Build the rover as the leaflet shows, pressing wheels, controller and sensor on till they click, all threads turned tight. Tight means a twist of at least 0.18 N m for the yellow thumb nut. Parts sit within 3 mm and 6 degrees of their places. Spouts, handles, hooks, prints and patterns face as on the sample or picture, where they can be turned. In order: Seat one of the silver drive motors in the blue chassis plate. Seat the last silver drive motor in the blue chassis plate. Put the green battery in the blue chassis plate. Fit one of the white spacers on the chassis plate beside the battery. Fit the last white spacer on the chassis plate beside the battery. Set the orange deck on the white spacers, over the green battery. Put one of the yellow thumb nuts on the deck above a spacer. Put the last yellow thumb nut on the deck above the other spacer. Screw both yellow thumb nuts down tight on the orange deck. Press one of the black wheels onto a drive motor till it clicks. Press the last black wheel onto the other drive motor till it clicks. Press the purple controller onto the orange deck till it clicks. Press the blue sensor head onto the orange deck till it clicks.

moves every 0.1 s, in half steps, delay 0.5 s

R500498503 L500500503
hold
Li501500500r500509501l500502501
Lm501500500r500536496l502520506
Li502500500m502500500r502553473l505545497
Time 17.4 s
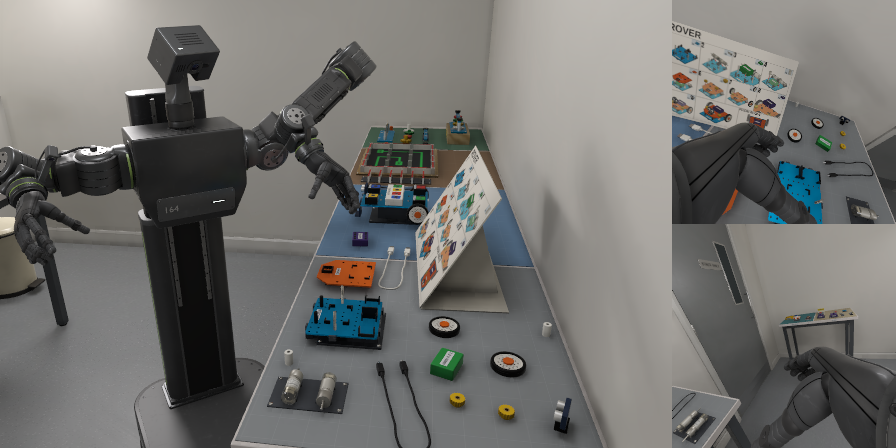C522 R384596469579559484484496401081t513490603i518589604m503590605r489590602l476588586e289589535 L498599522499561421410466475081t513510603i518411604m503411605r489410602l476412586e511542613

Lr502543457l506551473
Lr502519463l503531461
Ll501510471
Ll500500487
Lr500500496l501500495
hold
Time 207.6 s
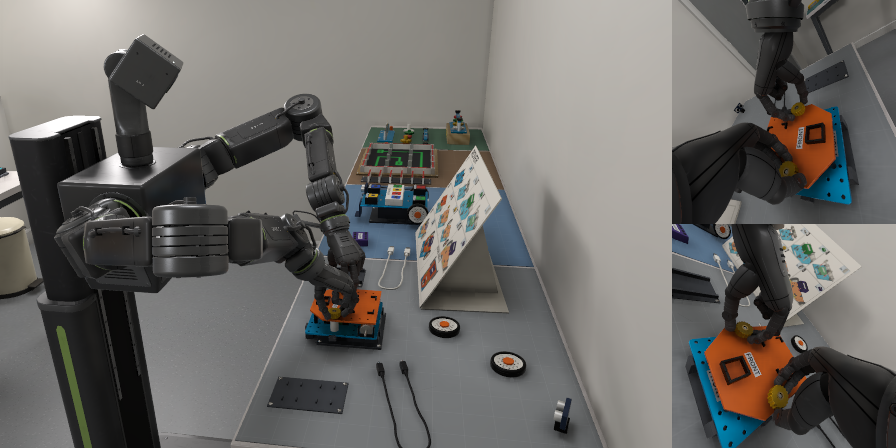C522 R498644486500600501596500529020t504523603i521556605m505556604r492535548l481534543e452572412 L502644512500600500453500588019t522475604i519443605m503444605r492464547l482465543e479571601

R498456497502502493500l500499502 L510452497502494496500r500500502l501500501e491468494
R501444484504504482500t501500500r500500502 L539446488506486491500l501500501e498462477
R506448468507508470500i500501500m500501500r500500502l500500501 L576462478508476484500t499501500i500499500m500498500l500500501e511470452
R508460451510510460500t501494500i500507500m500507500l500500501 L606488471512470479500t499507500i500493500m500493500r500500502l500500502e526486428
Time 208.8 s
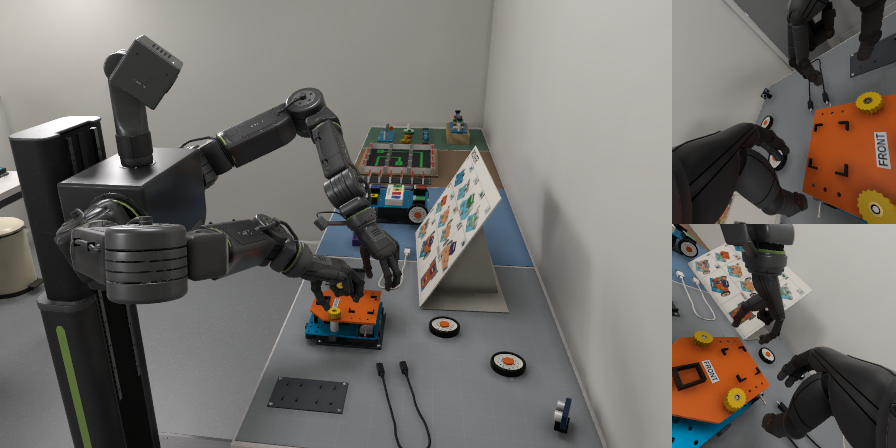C522 R501632476528596507593471521043t513512604i520567606m505568605r492534555l482532549e440575401 L524638506512599510435500576055t512494605i520426605m505427605r492466555l482467550e483566587

R532480403501518492500 L528520497505492494500
R522484433499514496500
R510490467499508498500
R503496490
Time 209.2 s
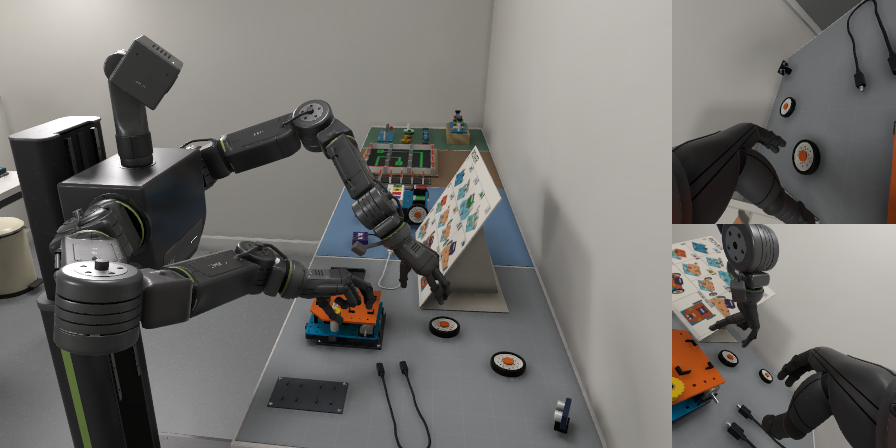C522 R506629463549587507586450512045t513511604i520568606m505568605r492534555l482533550e427584392 L543642502519596523423500564080t512507604i520414605m505414605r492466555l482467550e488572569

R500498500
hold
hold
hold
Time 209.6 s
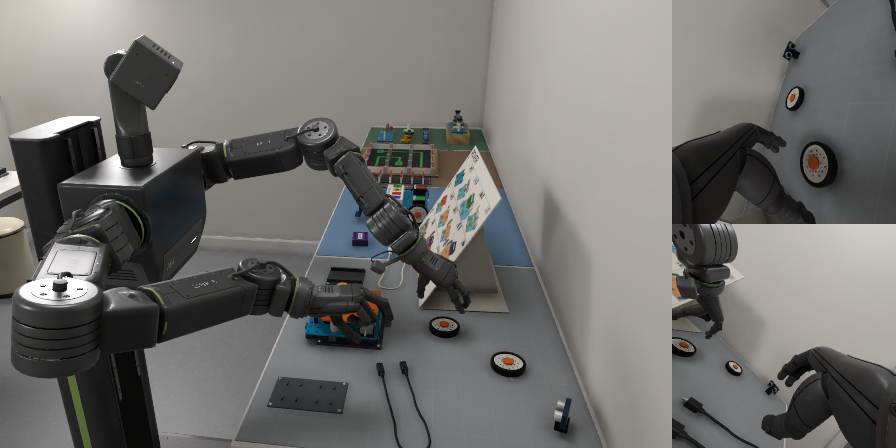C522 R513625443558582501582442501045t513511604i520568606m505568605r492534555l482533550e417587388 L553646499522593530417501556080t512507604i520414605m505414605r492466555l482467550e490579563

hold
R499498506
L498498504
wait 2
L500498503
hold
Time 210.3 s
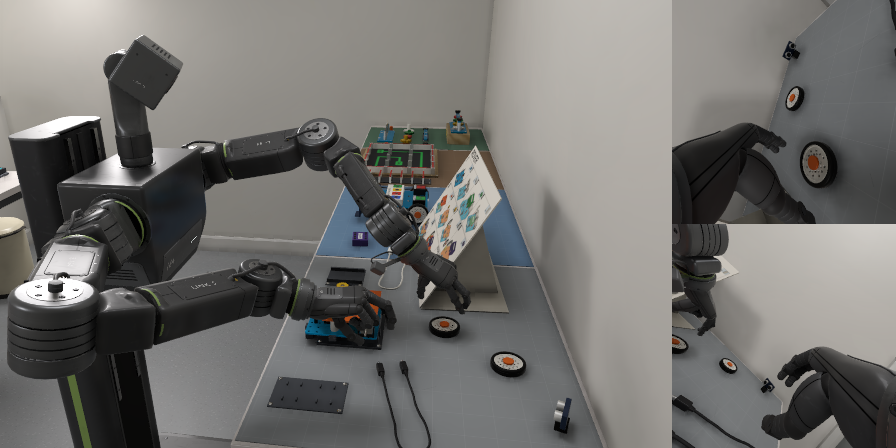C522 R513625441558582500582442500045t513511604i520568606m505568605r492534555l482533550e417587388 L553646499522593530417502556080t512507604i520414605m505414605r492466555l482467550e490579563

hold
L505526486e505536484
L510550473502498499500e506562465
L508560474e505564466
R498500501 L505552486e502546476
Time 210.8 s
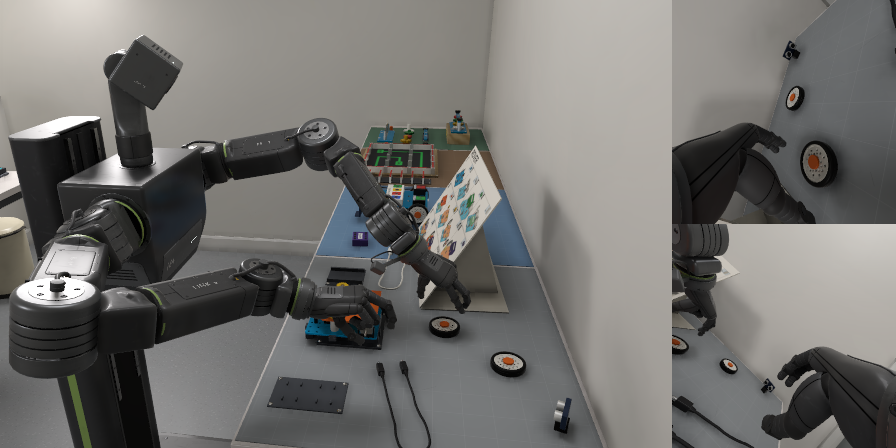C522 R514625442558582500582442500045t513511604i520568606m505568605r492534555l482533550e417587388 L553646499522593530417502556080t512507604i520414605m505414605r492466555l482467550e490579563

L499536498e502528489
L498524504e500514493
L497512502e501512494
Le499506498
